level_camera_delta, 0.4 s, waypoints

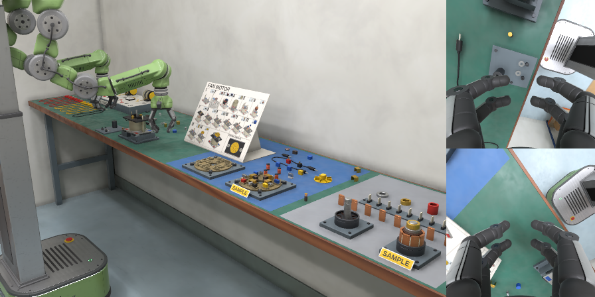R -269 533 1964, -1 100 0, -100 -1 -1, 34, tips 19 -25 147, 18 25 147, -18 25 147, -18 -25 147. L -603 525 2323, 0 100 -1, -59 -1 -81, 39, tips 18 31 133, 18 -24 131, -18 -23 131, -18 24 131. Base. Camera 641, 0 30 95, 100 2 0

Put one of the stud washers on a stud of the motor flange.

R500500500500500500501t500500500i500499500m500500501r500500500 L473539519500456500490t500495496i500507498m500506498r500493498 B500500500
